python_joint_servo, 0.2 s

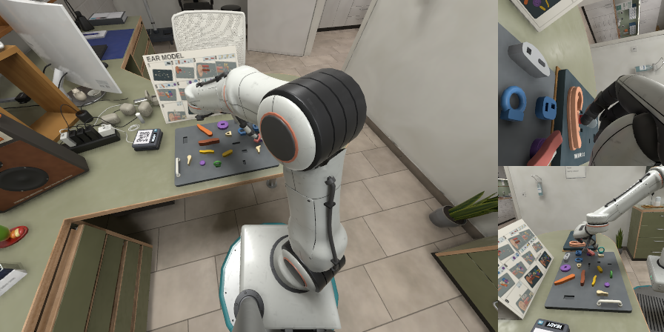R joints -36 17 103 -87 93 40, 572 112 95, -15 -64 -76, 93 -34 11, 62, tips 21 9 177, 21 124 178, 9 62 105, -14 57 94, -30 56 84. Torso joints 297. Camera 12 157 602, 56 0 -83, 0 -100 0
arm.servo_j([-0.630, 0.300, 1.792, -1.515, 1.616, 0.699])
arm.gripper.move(0.062)
arm.move_thumb(0.021, 0.009, 0.177)
arm.move_index(0.021, 0.124, 0.178)
arm.move_middle(0.009, 0.062, 0.105)
arm.move_ring(-0.014, 0.057, 0.094)
arm.move_little(-0.030, 0.056, 0.084)
torso.move(0.297)

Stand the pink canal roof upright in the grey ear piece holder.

arm.servo_j([-0.632, 0.434, 1.646, -1.597, 1.848, 0.601])
arm.move_middle(0.009, 0.062, 0.106)
arm.move_little(-0.030, 0.056, 0.085)
